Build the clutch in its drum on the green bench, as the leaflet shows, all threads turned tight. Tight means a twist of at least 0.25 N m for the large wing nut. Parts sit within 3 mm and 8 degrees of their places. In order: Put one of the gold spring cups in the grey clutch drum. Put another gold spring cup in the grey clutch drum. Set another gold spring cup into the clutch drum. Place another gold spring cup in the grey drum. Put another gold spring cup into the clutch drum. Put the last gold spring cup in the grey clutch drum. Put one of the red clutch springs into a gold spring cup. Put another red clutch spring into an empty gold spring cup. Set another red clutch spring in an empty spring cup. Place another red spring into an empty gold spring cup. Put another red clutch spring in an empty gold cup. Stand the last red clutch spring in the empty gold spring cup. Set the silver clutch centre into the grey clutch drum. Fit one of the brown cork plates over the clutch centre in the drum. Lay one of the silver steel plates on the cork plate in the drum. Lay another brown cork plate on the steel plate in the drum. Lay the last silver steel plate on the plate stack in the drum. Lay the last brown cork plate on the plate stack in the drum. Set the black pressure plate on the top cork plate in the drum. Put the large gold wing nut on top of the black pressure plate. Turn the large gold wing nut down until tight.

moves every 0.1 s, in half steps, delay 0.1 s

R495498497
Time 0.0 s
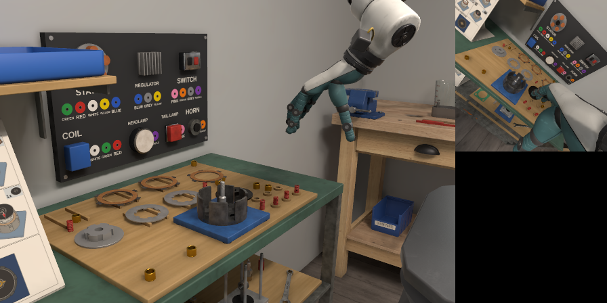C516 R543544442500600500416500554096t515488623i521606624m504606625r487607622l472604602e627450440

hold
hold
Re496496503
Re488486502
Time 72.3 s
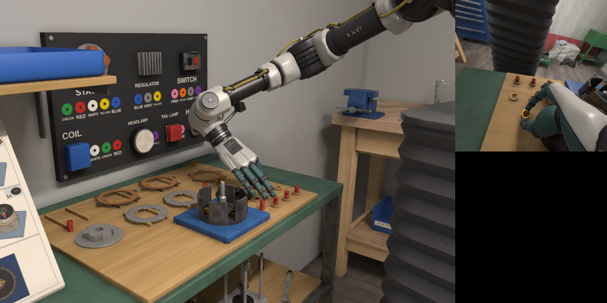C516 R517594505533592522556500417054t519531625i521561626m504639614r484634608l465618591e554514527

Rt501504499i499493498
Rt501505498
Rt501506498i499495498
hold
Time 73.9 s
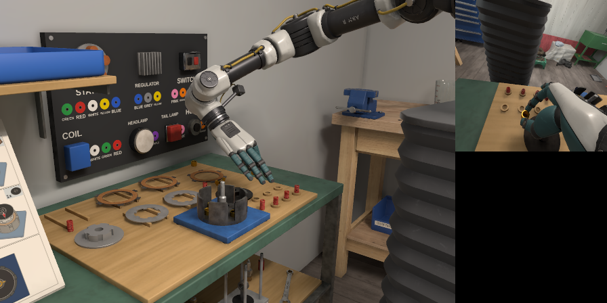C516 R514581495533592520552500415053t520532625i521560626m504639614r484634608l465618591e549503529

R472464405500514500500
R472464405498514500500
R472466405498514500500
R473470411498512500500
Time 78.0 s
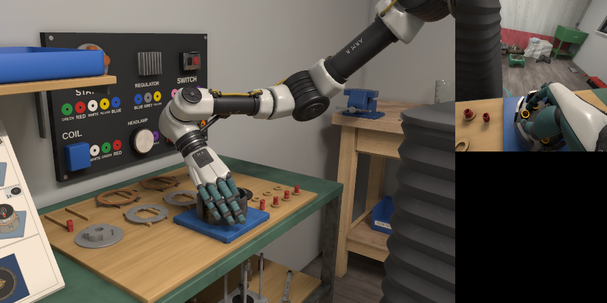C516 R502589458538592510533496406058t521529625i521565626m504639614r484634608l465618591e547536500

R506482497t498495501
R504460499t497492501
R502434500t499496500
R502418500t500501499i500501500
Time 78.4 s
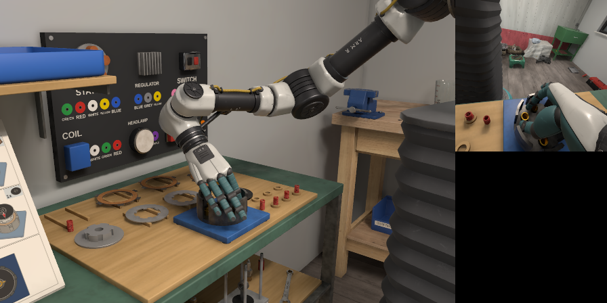C516 R503584458538592510533496406063t519523626i521565626m504639614r484634608l465618591e546532504

R502424500t501504499
R502444500
R504468497i500501499
hold
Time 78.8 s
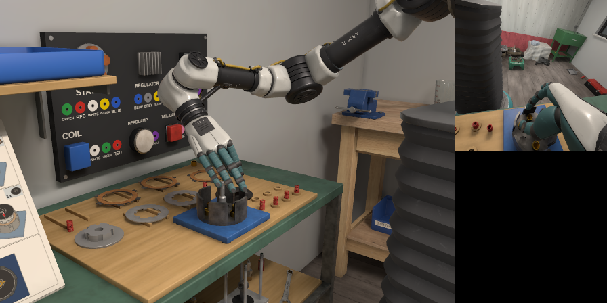C516 R503570458538592510533496406061t520526625i521565626m504639614r484634608l465618591e544526509

hold
hold
B500499496
B502496484
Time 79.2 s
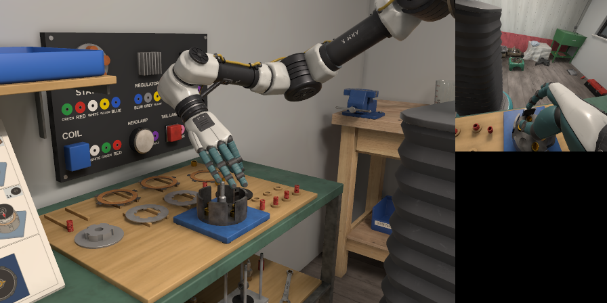C516 R503570458539592510533496406061t520527625i521566625m504639614r484634608l465618591e545526510

B504492467
B506488451
B506486442
B506486441
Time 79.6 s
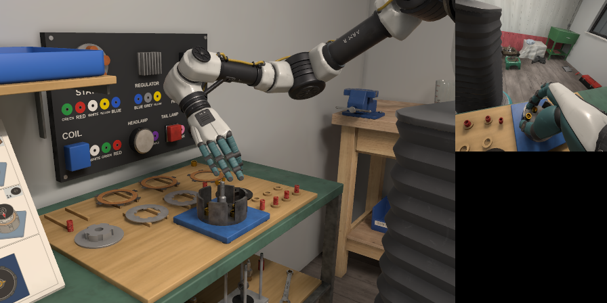C516 R503570474539592505522496403061t520527625i521566625m504639614r484634608l465618591e551526523

B506487446
B505490458
B503494474
hold
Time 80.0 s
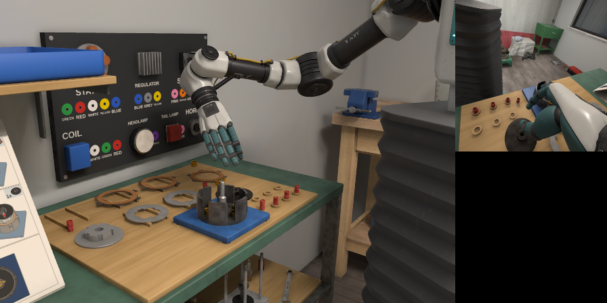C516 R506570495540592499508496400061t520527625i521566625m504639614r484634608l465618591e560526534

hold
R502496498
hold
hold
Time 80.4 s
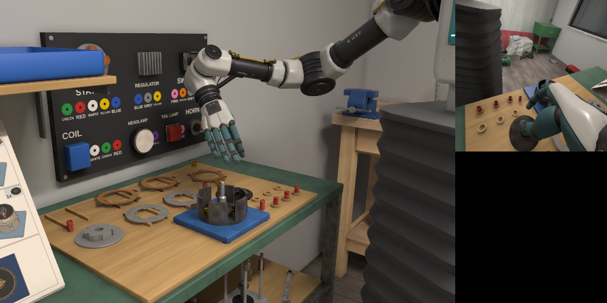C516 R506570495540592499507496400061t520527625i521566625m504639614r484634608l465618591e560526534

R491502520501506508500
R482508539500510516500
R474512558502516524500
R468516569502520530500
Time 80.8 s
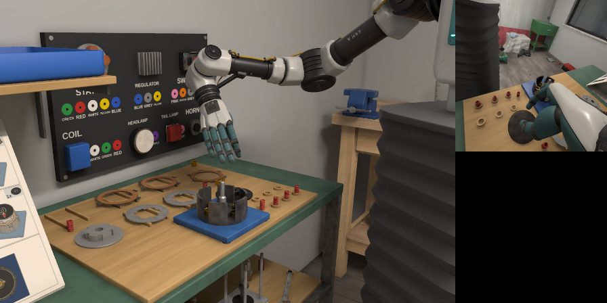C516 R503572501533595497502496400061t520527625i521566625m504639614r484634608l465618591e562520540

R465518576503520532500
R465518576503520532500
R465518574505520532500
R463518574507520533500
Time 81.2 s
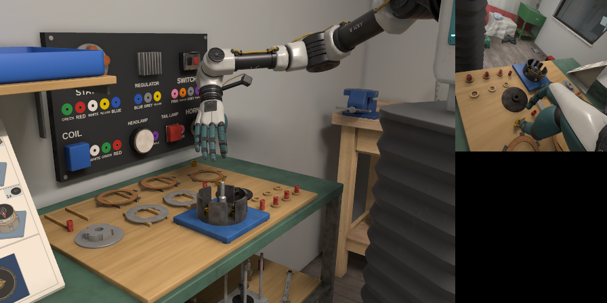C516 R494576518510599496487497401061t520527625i521566625m504639614r484634608l465618591e566507548

R463518574507520533500
R465518574507520531500
R464520572509520531500
R464520570511520531500
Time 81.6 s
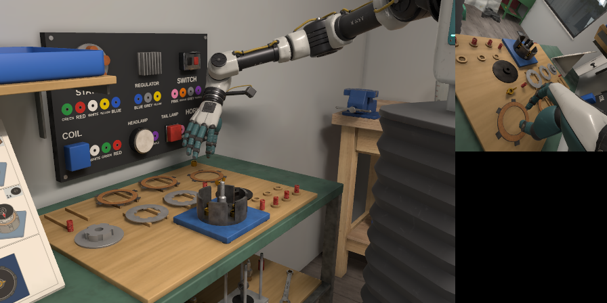C516 R484581534486599501473497404061t520527625i521566625m504639614r484634608l465618591e567501551

R464520570511520531500
R466520568510520529500
R472516557510518525500
R482510539507512517500
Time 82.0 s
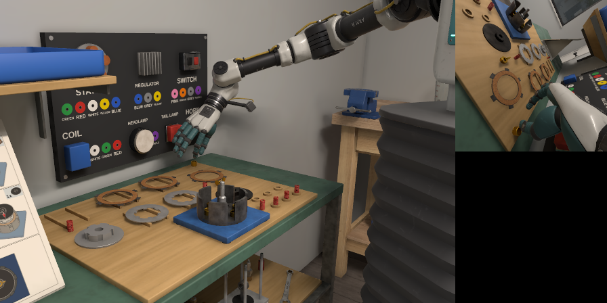C516 R475586550466593511460496408061t520527625i521566625m504639614r484634608l465618591e568505550

R491502520503506510500
hold
hold
hold
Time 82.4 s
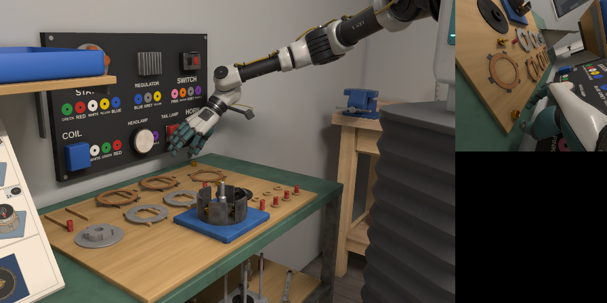C516 R473587554460591515456496410061t520527625i521566625m504639614r484634608l465618591e568507550

hold
hold
hold
R503494495
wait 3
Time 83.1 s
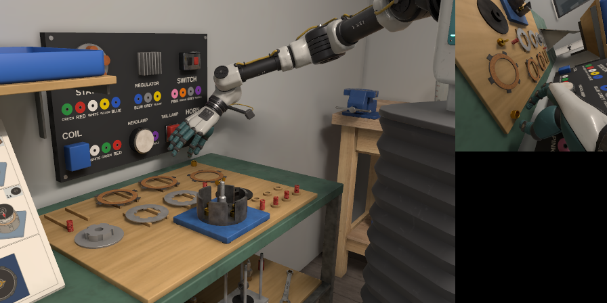C516 R473587554460591515456496410061t520527625i521566625m504639614r484634608l465618591e569506550

R504508497
R504520497
R504524497
R504520497
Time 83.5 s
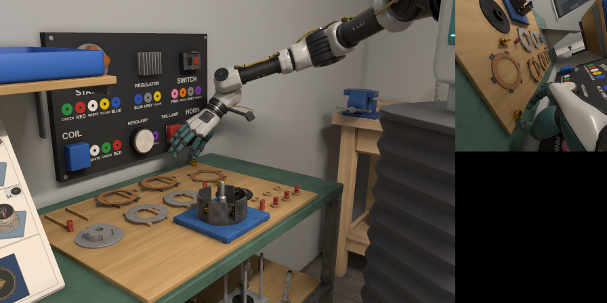C516 R473590554461591515457496410061t520527625i521566625m504639614r484634608l465618591e568511548

R504510497
hold
hold
Rt500505499i500496500
hold
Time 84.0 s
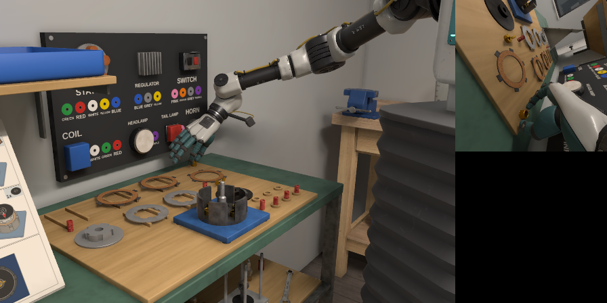C516 R474593554461591515457496410060t520527625i521566625m504639614r484634608l465618591e568512547

Ri500496500
Rt500502500i500496500
Ri500496500
Ri500496500
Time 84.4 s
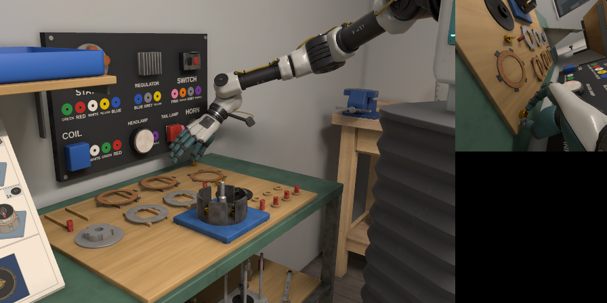C516 R474593554461591515457496410054t520531625i521561626m504639614r484634608l465618591e568512547

Rt499503500i500496500
Rt499505500i500496500
Rt499506500i500494499
Ri500493498
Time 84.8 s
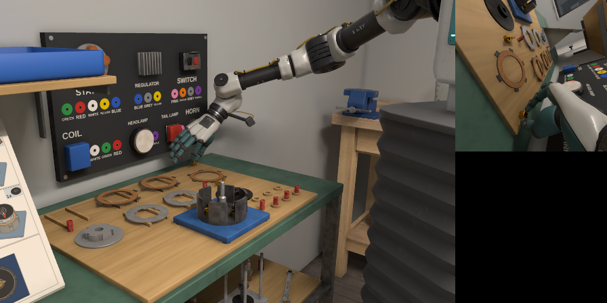C516 R474593554461591515457496410053t519531625i521560627m504639614r484634608l465618591e568512547

Ri500496499
hold
hold
R502488498
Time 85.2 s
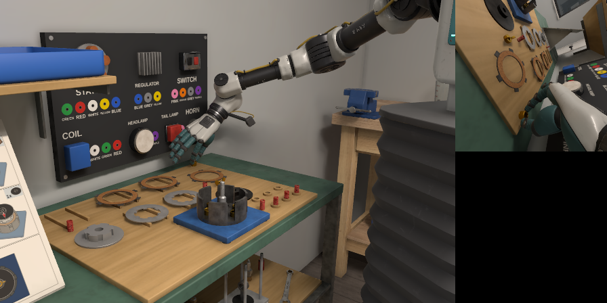C516 R474593554461591515457496410053t518531626i522560627m504639614r484634608l465618591e568512547

R502478498
R500470498
R501470496
R501478496
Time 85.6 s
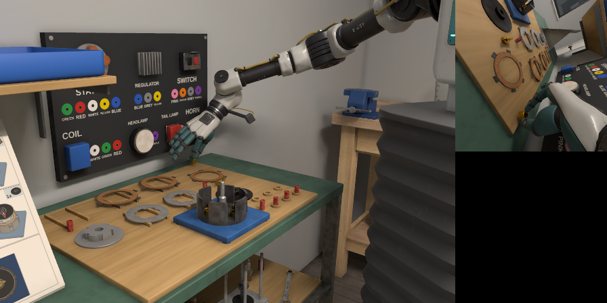C516 R473589554461591515457496410053t518532626i522560627m504639614r484634608l465618591e569507550

hold
hold
hold
R492490473
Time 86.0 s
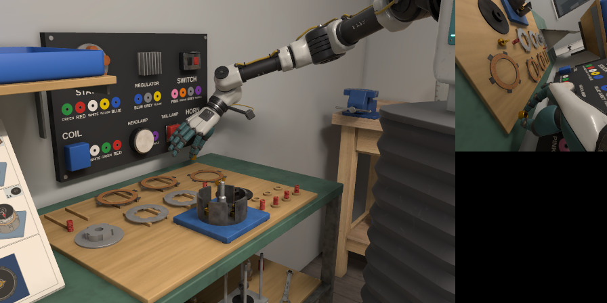C516 R473587554461591515457496410053t518532626i522560627m504639614r484634608l465618591e569506550

R478482449
R469474428502502502500
R464472418502504502500
R468470420500510500500
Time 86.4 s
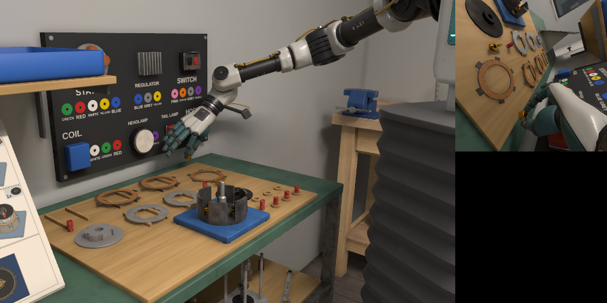C516 R468584543460590516456496410053t518532626i522560627m504639614r484634608l465618591e569509549

R475472429500514500500
R486472444500520502500
R495472454500524502500
R505472467500530500500
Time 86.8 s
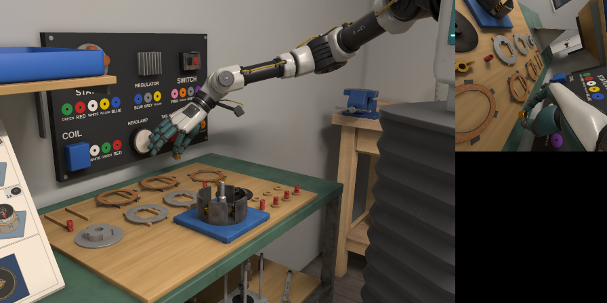C516 R464579530462590520445496416053t518532626i522560627m504639614r484634608l465618591e571513548

R512472474500534500500
R515472480500536502500
R517474481498536502500
R517472481498538502500
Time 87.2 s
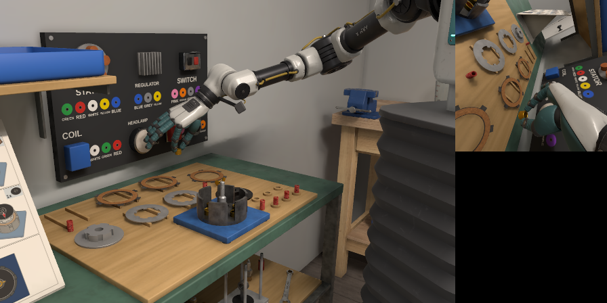C516 R466573525468590529427496432053t518532626i522560627m504639614r484634608l465618591e574512549

R516472484500538502500
R516474484500538502500
R516476484500536502500
R512476486500530500500
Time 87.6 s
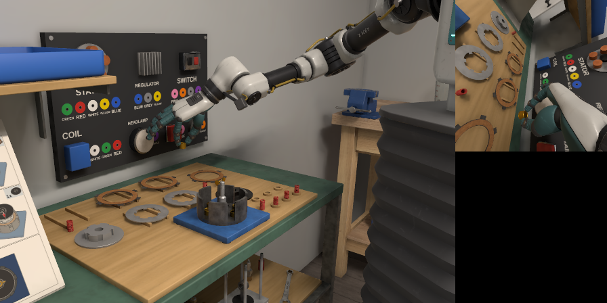C516 R470568522476590536411494455053t518532626i522560627m504639614r484634608l465618591e576517548

R508482489500522500500
R505490493500512500500
hold
R500496498
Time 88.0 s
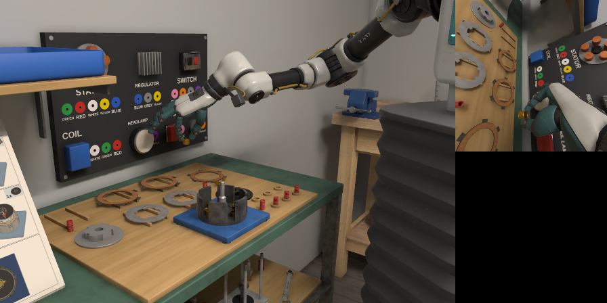C516 R472566520481590538405494468053t518532626i522560627m504639614r484634608l465618591e576521545

hold
B500500501
B499503510
B497507527
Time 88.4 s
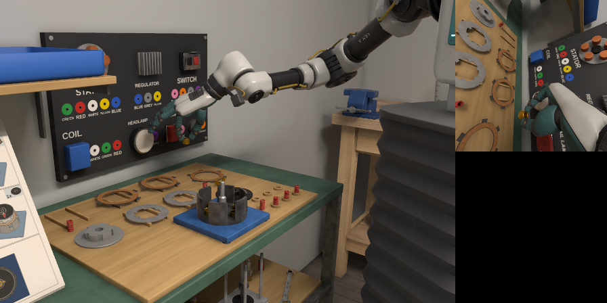C516 R471566520481590538406494467053t518532626i522560627m504639614r484634608l465618591e575521544

B495511544
B494513555
B494514558
B494514554
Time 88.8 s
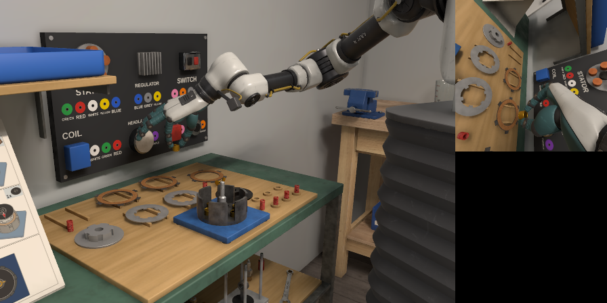C516 R465566495476590536411494454053t518532626i522560627m504639614r484634608l465618591e563521532

B495511544
B497506526
hold
hold
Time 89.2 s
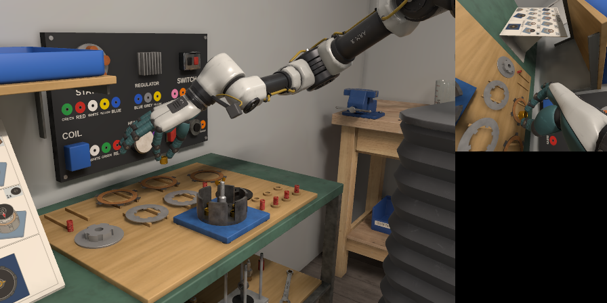C516 R463565474472590533417494445053t518532626i522560627m504639614r484634608l465618591e557521525

hold
hold
hold
R515496492500508500500
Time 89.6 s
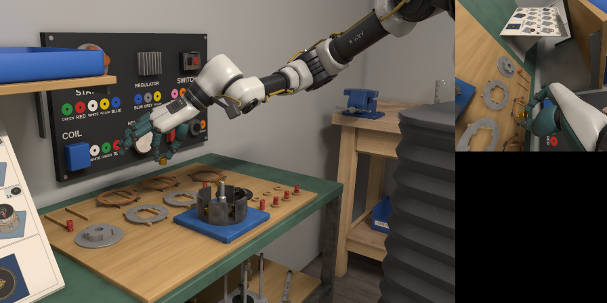C516 R463566475472590533417494445053t518532626i522560627m504639614r484634608l465618591e557521525

R528498488500518500500
R540500484500526500500
R548498481500530502500
R554498480500534502500
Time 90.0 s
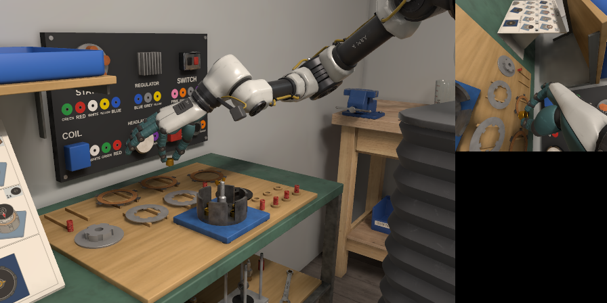C516 R469566473477590536410494458053t518532626i522560627m504639614r484634608l465618591e562532519

R554498480502534500500
R553498478502534500500
R553500478500534500500
R554500480500536500500
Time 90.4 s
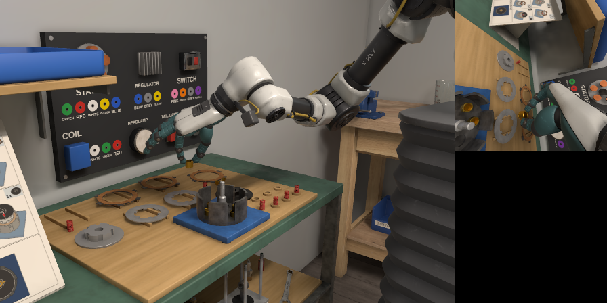C516 R481566469486590541402493482053t518532626i522560627m504639614r484634608l465618591e571549502

R554500482502536500500
R552498480502534500500
R550498480502532500500
R542500484502526500500
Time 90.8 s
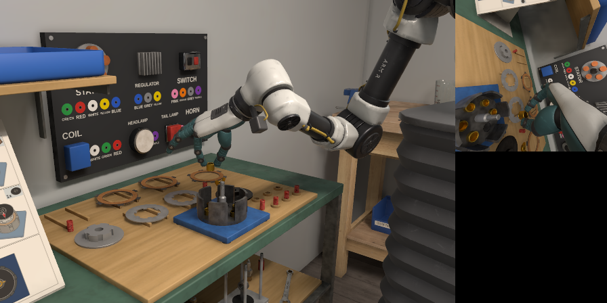C516 R493566466497590543401493508053t518532626i522560627m504639614r484634608l465618591e579558482

R531500489500518500500
R515498494500510500500
hold
hold
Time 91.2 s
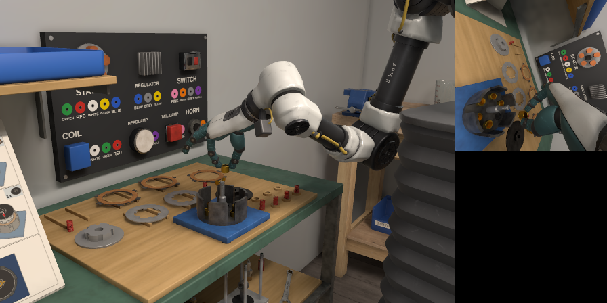C516 R498567464501590543402492519053t518532626i522560627m504639614r484634608l465618591e581560477

R502498498
R502502498
R502522500
R500544502
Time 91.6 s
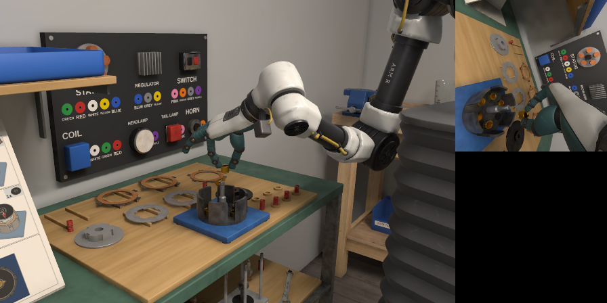C516 R498567464501590543402492519053t518532626i522560627m504639614r484634608l465618591e582560477

R500560502
R500564500
R502552498
R502530498498500500500
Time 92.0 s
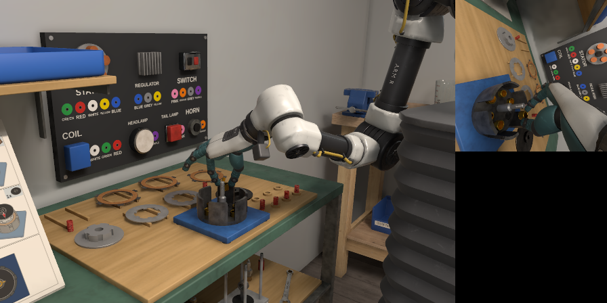C516 R498581465502590543402493519053t518532626i522560627m504639614r484634608l465618591e587561478

R502512498
R502502498
hold
hold
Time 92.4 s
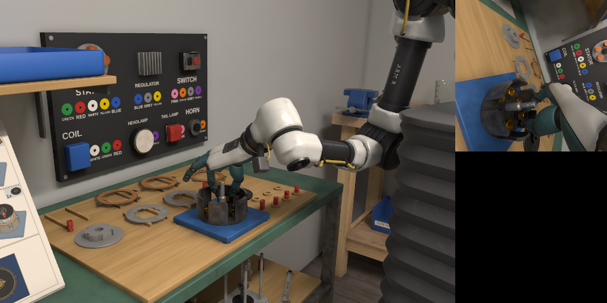C516 R498584464502590543402493519053t518532626i522560627m504639614r484634608l465618591e588561479

hold
hold
R500498498
R498498498
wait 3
R502506500
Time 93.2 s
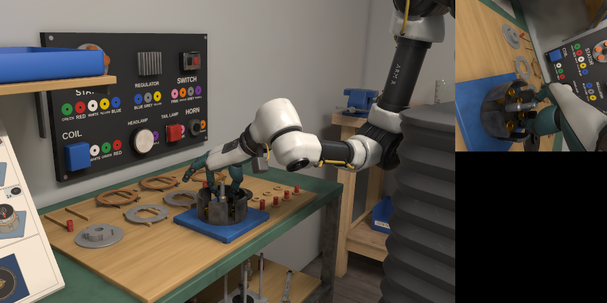C516 R498584464502590543402493519053t518532626i522560627m504639614r484634608l465618591e588561479

R502516500
R502518498
R502512498
R502506498
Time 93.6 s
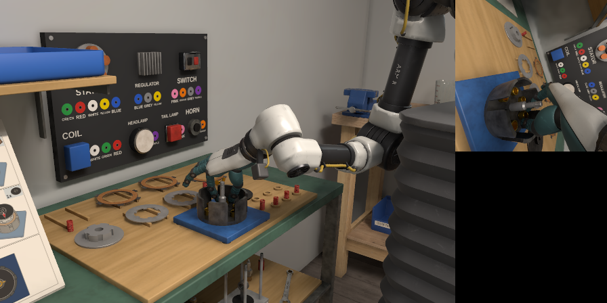C516 R498587464502590543402493519053t518532626i522560627m504639614r484634608l465618591e589561479

hold
hold
R500500500
Rt501492500i500503501
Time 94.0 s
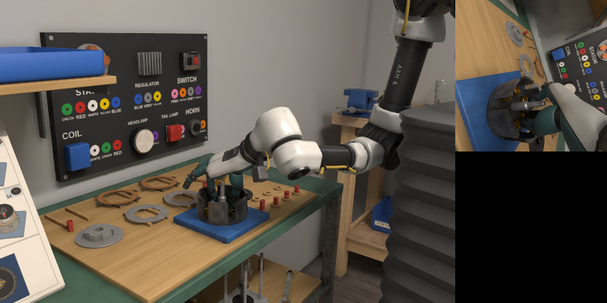C516 R498588465502590543402493519053t518532626i522560627m504639614r484634608l465618591e589561479

Rt502493499i500504500
Rt504493499i500504500
Rt503491499i500502500
Rt501487500i500499500
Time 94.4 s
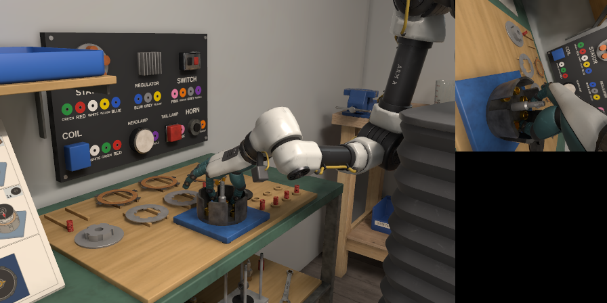C516 R498588465502590543402493519062t521524625i522564627m504639614r484634608l465618591e589561479

Rt499487501i500499500
Rt499495501i500499500
Rt498502501
Rt497506501
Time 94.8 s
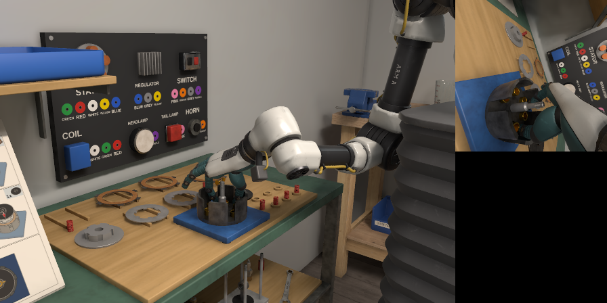C516 R498588464502591542402493519066t519520625i522563627m504639614r484634608l465618591e589561479

Rt497507500
Rt498507500
Rt501503500i500501500
Rt503500499i500504500
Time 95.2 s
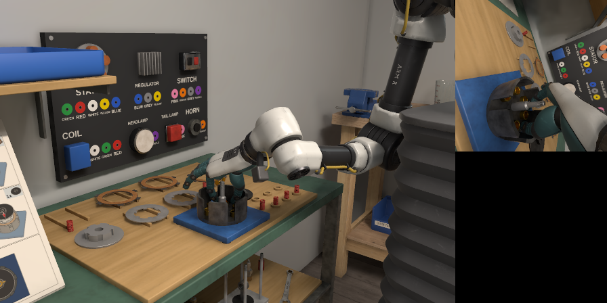C516 R498588465502591542402493519058t517527626i522563627m504639614r484634608l465618591e589561479

R502494498
R502480498i499504500
R502462498t501500500
R500446498
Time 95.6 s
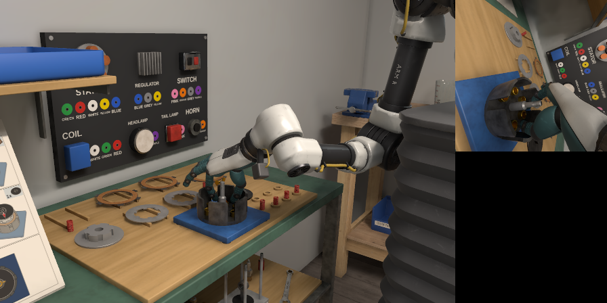C516 R498584465502591542402493519062t519526625i521568627m504639614r484634608l465618591e588561479

R502438500
R509448503
R517464508500498500500
R531484516500494500500
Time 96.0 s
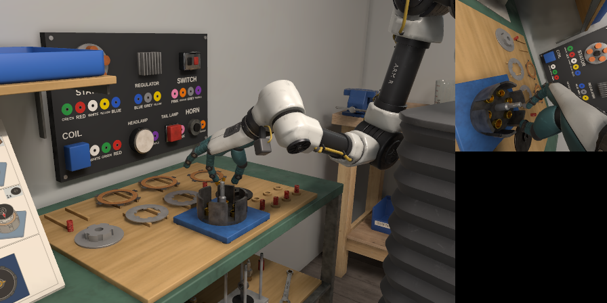C516 R500574465501591542402493519062t520527625i521568627m504639614r484634608l465618591e586560480

R544500524498492502500
R562514535496490503500
R579522545494488501500
R586524548494486501500
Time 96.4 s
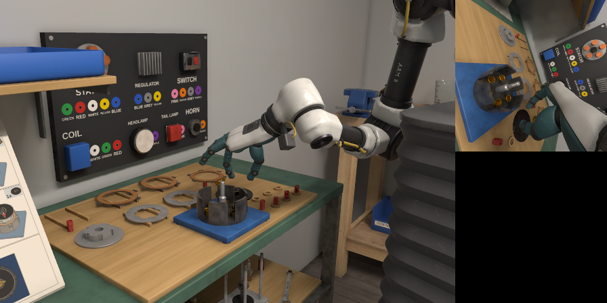C516 R512577473497592540401492511062t520527625i521568627m504639614r484634608l465618591e599556497

R588524550494484503500
R588526548494486503500
R584526546496486501500
R566520535496488501500
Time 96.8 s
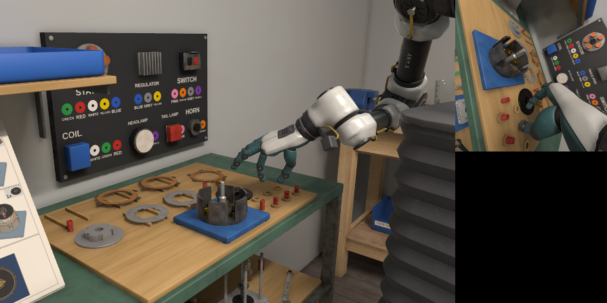C516 R530582484491593535400490501062t520527625i521568627m504639614r484634608l465618591e616536522

R548516525498492500500
R524508511
R508502501500498498500
hold
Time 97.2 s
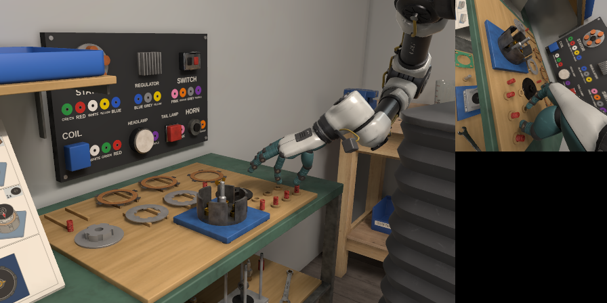C516 R537585488490594534401490497062t520527625i521568627m504639614r484634608l465618591e620526530

hold
hold
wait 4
Rt500504500i500497499
hold
